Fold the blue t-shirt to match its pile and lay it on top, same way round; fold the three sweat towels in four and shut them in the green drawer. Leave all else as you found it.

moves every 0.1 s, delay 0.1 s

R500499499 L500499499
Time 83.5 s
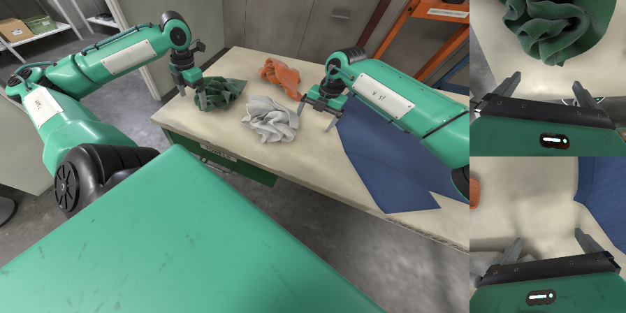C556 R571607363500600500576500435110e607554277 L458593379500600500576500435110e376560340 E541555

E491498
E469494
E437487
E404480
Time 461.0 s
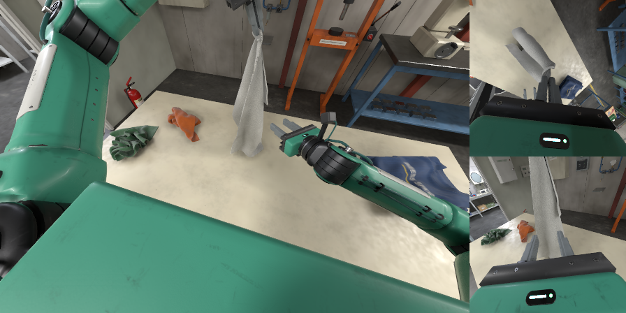C555 R532590349457522588590500544040e637599262 L514538387536592514586461532004e417531350 E517554

hold
hold
hold
hold
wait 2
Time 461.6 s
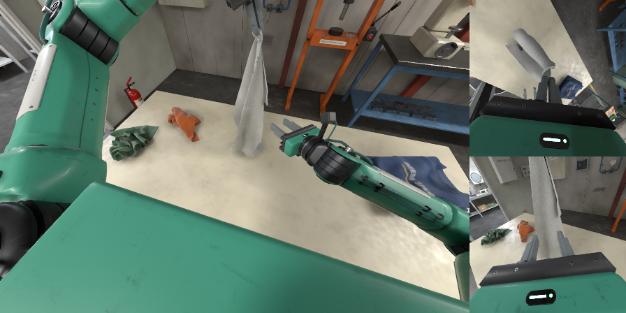C555 R532590349457522588590500544040e637599262 L514538387536592514586461532004e417531350 E517554

hold
hold
R499499509500503500490
R499500519500507500500
R499500524500509500500
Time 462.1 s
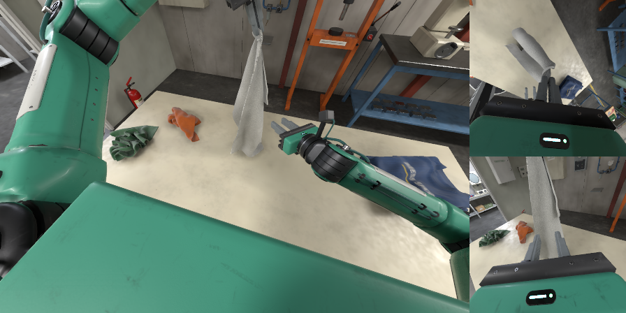C555 R532590353462522590592500539030e634601265 L514538387536592514586461532004e417531350 E517554

R499500523500509500500
R499499522501509500500
R499500522501509500500e482506518
R499500522500508500500
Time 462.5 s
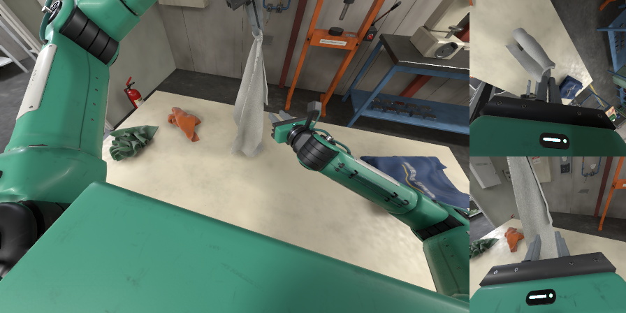C555 R532590362473522594596500528030e628605271 L514538387536592514586461532004e417531350 E517554

R500499522500508500500
R500500522500509500500
R499500520500508500500
R499500511500505500500
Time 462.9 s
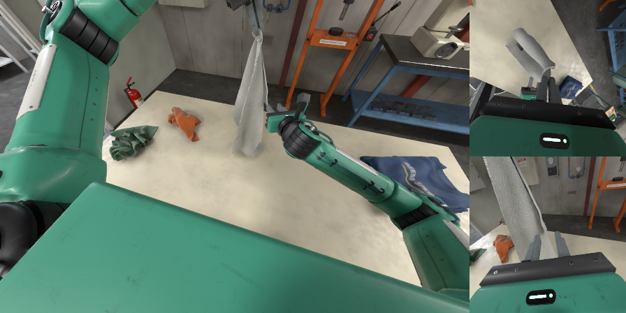C555 R532591374486522596599500514030e618607280 L514539387536592514586461532004e417531349 E517554

R500499502
hold
hold
hold
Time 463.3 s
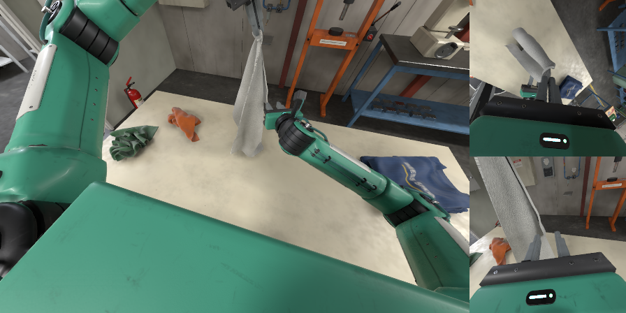C555 R532591375488522597599500513030e617608281 L514538387536592514586461532004e417531350 E517554

hold
hold
hold
hold
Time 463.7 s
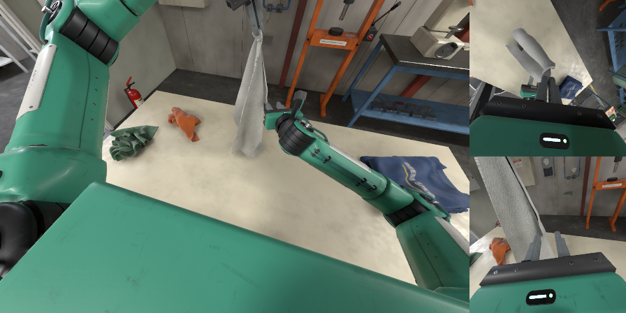C555 R532591375488522597599500513030e617608281 L514538387536592514586461532004e417531349 E517554

hold
hold
hold
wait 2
R499500503
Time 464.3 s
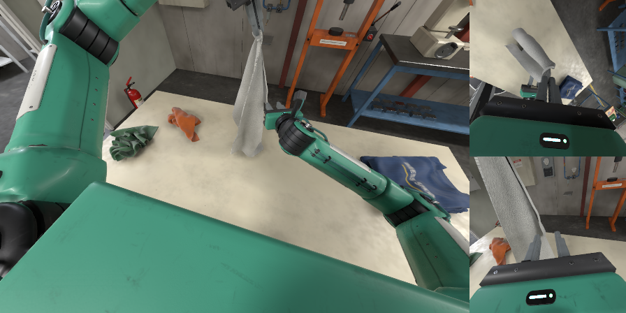C555 R532591375488522597599500513030e617608281 L514538387536592514586461532004e417531349 E517554

R498500508
R497500510
R497500509
R497501508e497497506
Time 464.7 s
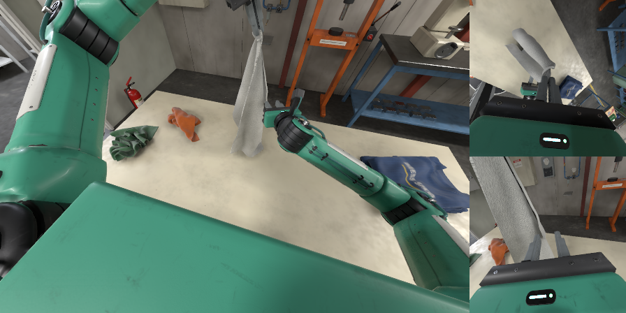C555 R531591378488522597599500513030e615607282 L514538387536592514586461532004e417531349 E517554

R498501508
R499501509
R500501509
R500501509
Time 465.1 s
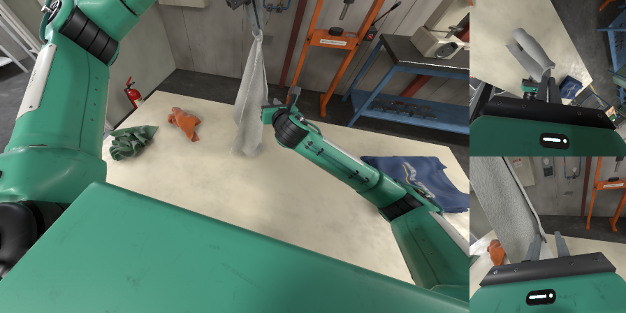C555 R530592383488522597599500513030e614606284 L514538387536592514586461532004e417531349 E517554

R501501509
R502501509
R503501508
R502500504
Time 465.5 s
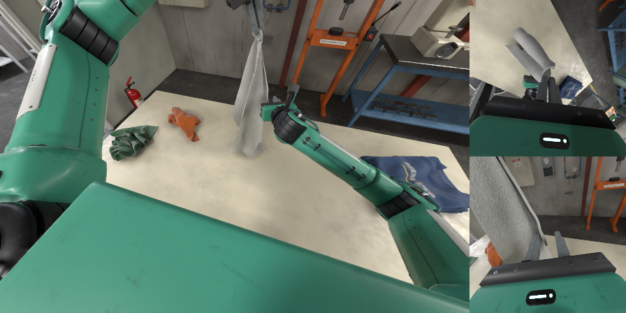C555 R530593387488522597599500513030e612606286 L514538387536592514586461532004e417531349 E517554

hold
hold
hold
hold
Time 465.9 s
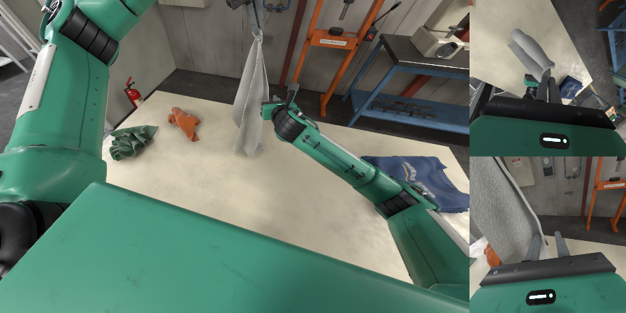C555 R531593389488522597599500513030e612606286 L514538387536592514586461532004e417531349 E517554

hold
R501499498
hold
hold
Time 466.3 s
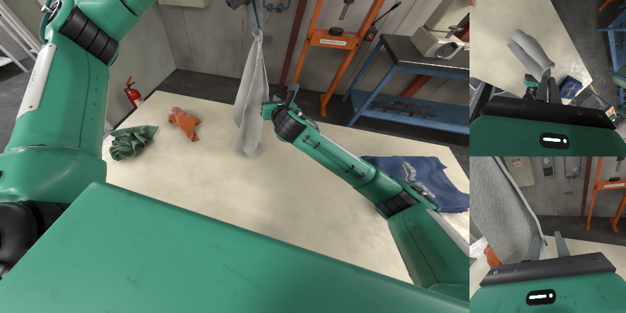C555 R531593389488522597599500513030e612606286 L514538387536592514586461532004e417531349 E517554

hold
hold
hold
hold
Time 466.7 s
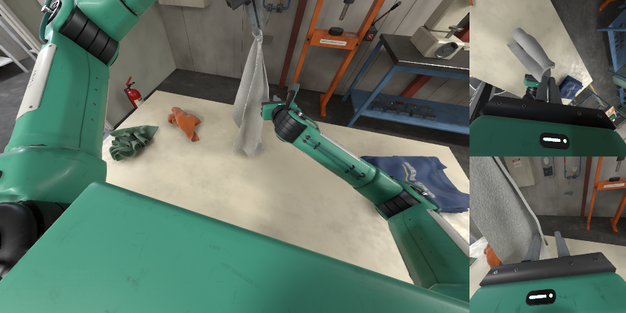C555 R531593388488522597599500513030e612606286 L514538387536592514586461532004e417531349 E517554

hold
hold
hold
hold
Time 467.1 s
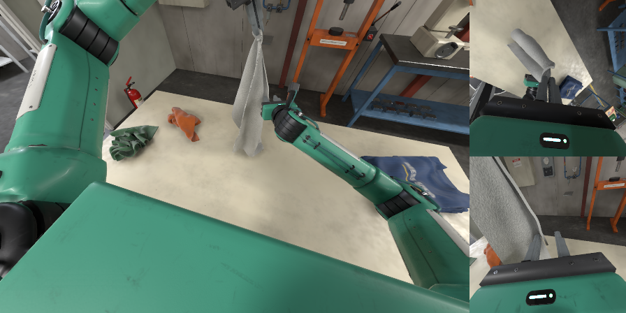C555 R531593388488522597599500513030e612606286 L514538387536592514586461532004e417531349 E517554

hold
hold
hold
hold
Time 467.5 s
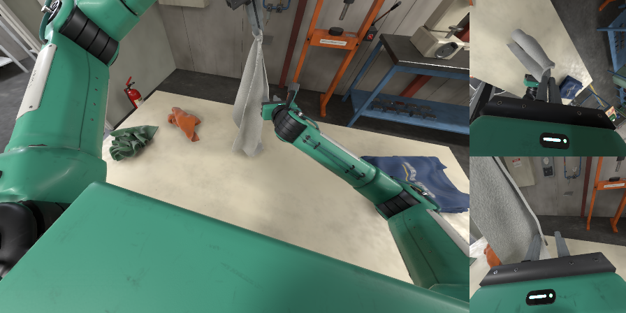C555 R531593388488522597599500513030e612606286 L514538387536592514586461532004e417531349 E517554

hold
hold
hold
hold
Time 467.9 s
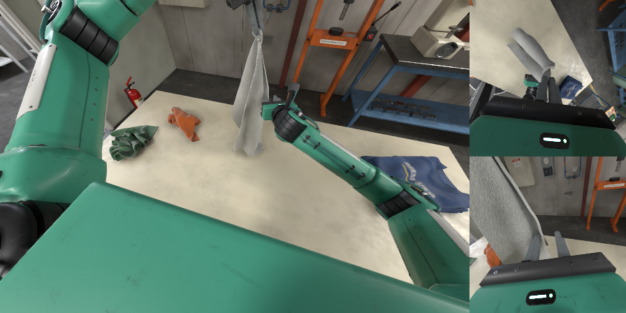C555 R531593388488522597599500513030e612606286 L514538387536592514586461532004e417531349 E517554

R500499500500500500493
R499500501
R499500501500500500493
R499499500
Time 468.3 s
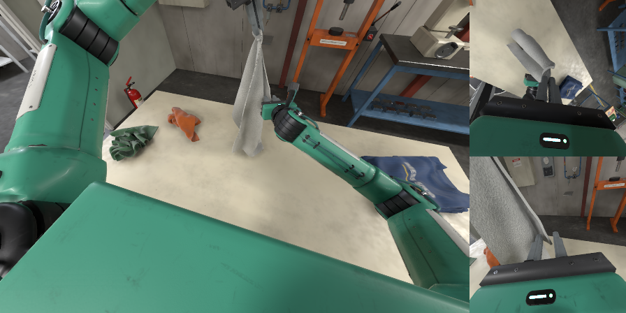C555 R531593389488522597599500513023e612606286 L514538387536592514586461532004e417531349 E517554

R499499500501500500494
R499499501
R499500501500500500497
R499499501
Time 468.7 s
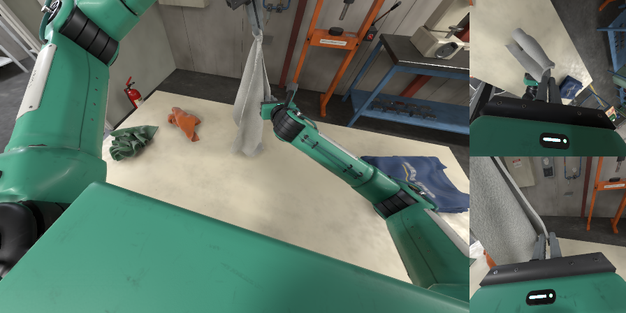C555 R530594390488522597599500513009e611606286 L514538387536592514586461532004e417531349 E517554

R499499500500500500497
R500499499
hold
hold
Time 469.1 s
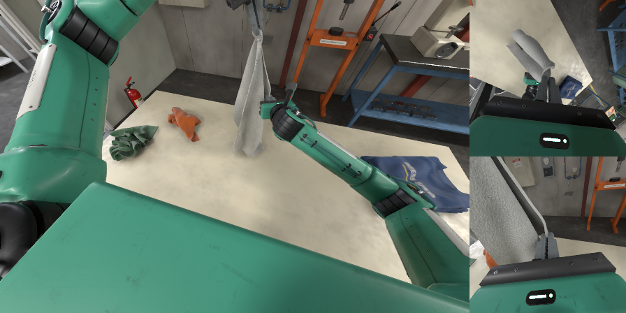C555 R530594390488522597599500513003e611606287 L514538387536592514586461532004e417531349 E517554

hold
R500499498500500500504
hold
hold
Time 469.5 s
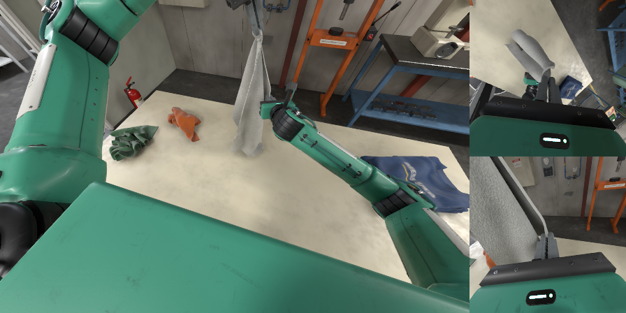C555 R530594390488522597599500513003e611606287 L514538387536592514586461532004e417531349 E517554

hold
hold
hold
hold
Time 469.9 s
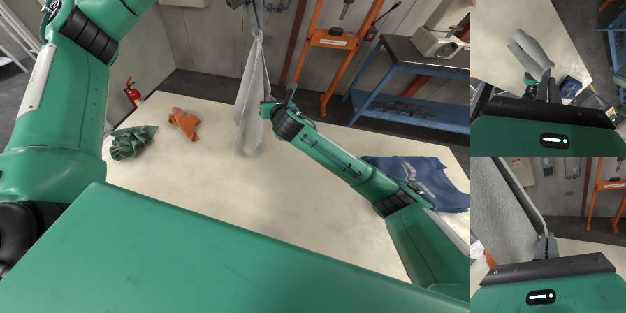C555 R530594390488522597599500513003e611606287 L514538387536592514586461532004e417531349 E517554

R507494495498498499500e511488499 L500498498503505501500
R514490491496496498500 L500498499506510502500
R517488489496494497500 L500498498507511503500
R516488489496494497500 L500498498507511504500
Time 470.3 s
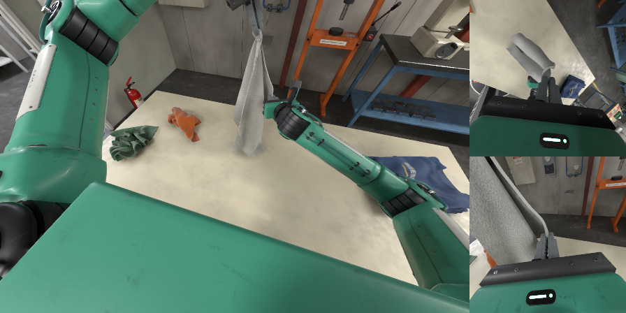C555 R533592389485525596599499516003e616603286 L514538387536592515589461524004e417531349 E517554

R516487490496495497500 L500497499507512504500
R516488490495495497500 L500498499507512504500
R516488490495494497500 L499498498507512503500
R516488490496494497500 L499498498507512503500
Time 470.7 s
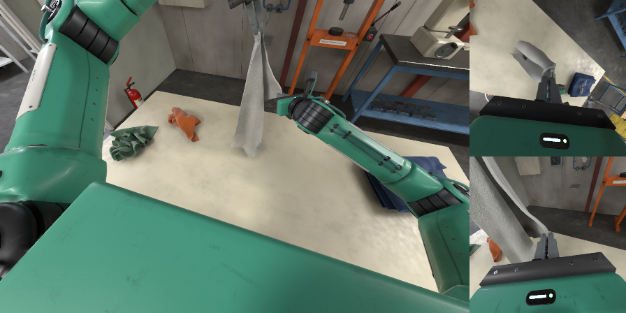C555 R540587385479532592597495524003e625594282 L514538387533592519594465504004e417530349 E517554

R516488490496495497500e520475491 L499498498507511503500
R515488489495495497500 L500498499507511504500
R515488489495494496500 L500498499507512504500
R516488490496494496500 L500497499507512503500e499497499
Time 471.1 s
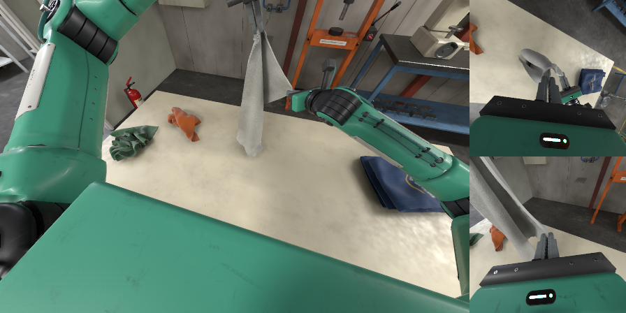C555 R547582381473540588594493532003e634583278 L514537387532592523594471484004e417530349 E517554

R514488491496495496500 L499497498507511503500
R511487492496496494500 L498497497506511504500
R509487493496497493500 L499498497506512505500
R508486493496497492500 L499498498506512505500
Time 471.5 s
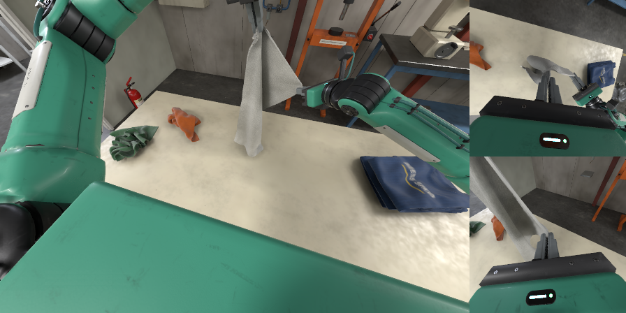C555 R553577377470547583591488540003e640574274 L513537387531591526591479465004e416529349 E517554

R508486493496497491500 L499498498505511505500
R507485494497497491500 L499497497505511505500
R507485494497497492500 L499497497506512505500
R507485493496497492500 L499498497506512505500
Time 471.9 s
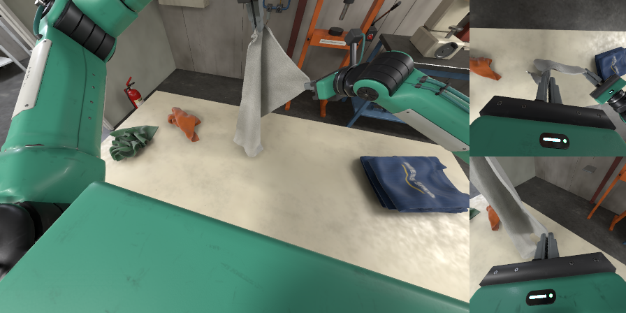C555 R557571375473555579587479545003e641565274 L513536386529592528585489448004e417528349 E517554

R507485493496497491500 L499498497506511505500
R507486493497496491500 L499497497506511505500
R507486493497497491500 L499497498505512505500
R508485494497497492500 L499497498505512505500
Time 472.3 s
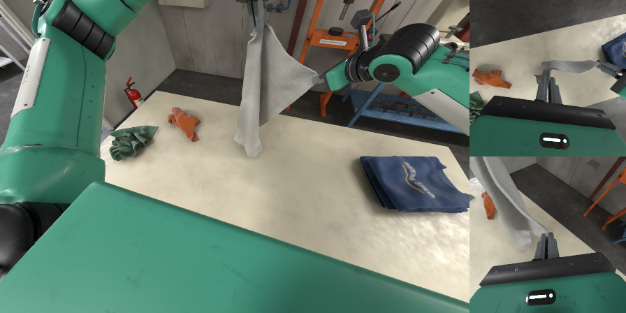C555 R561565372476563574581471551003e642557274 L513536385527591531574501433004e417527349 E517554

R507485494496497492500 L499497497506511505500
R507486493496497491500 L499497497506511505500
R507486493497497491500 L498497497506512506500
R507485493497497491500 L498498497505512506500e501496499
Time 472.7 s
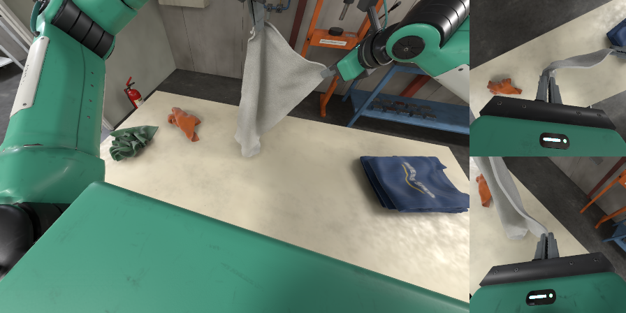C555 R564559370482569570575464556003e642551274 L513535385525591534561512421004e417527348 E517554

R506485494496496491500 L499498497505511505500
R504486495496496492500 L499497497505511506500
R502486496496496492500e494482505 L499498498505511507500
R501487497496496491500e493482506 L499498498504511507504
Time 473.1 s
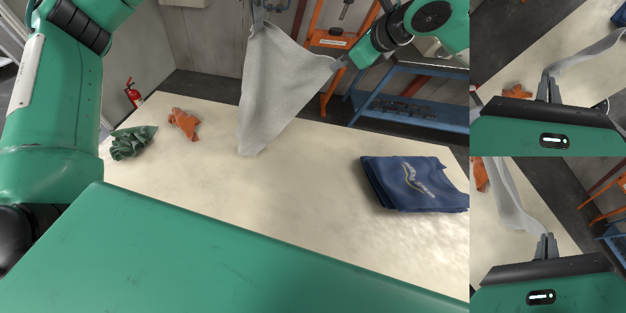C555 R567553368487575565566458562003e641544275 L513534384523590537544524414004e417525348 E517554

R501486497496496491500 L499497497504512507500
R500486496496496491500 L499497497505512506500
R501485497496495491500 L499497497505511506500
R501486496496495491500 L498497497504511507500
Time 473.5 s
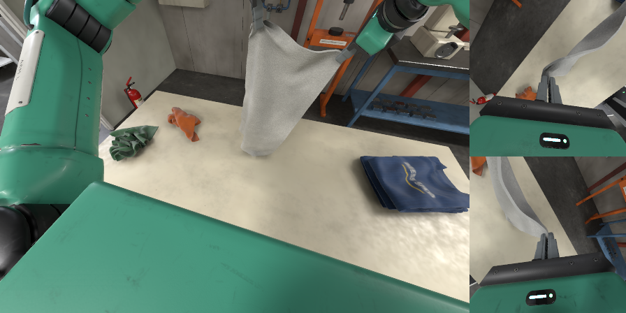C555 R568547367495581559555453570003e637535278 L513534384520590539523534409004e418523348 E517554

R502486496496496491500 L499498497504511507500
R502486497496496491500 L500498497505511507500
R501486497496496491500 L499498497505511507500
R501485496496496491500 L499497497504511507500
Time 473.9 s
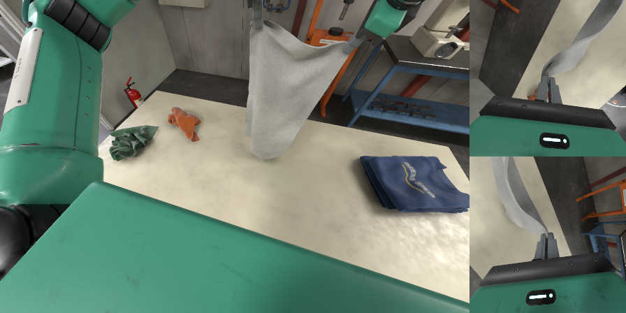C555 R569542366501584554544451575003e634530280 L512533383518589541506541409004e419522347 E517554

R501486496496495491500 L499497497504511507500
R502486497496495491500 L499497497505511507500
R502486497496496492500 L499497497505511507500
R501486497496496492500 L499497498504511507500e502496499
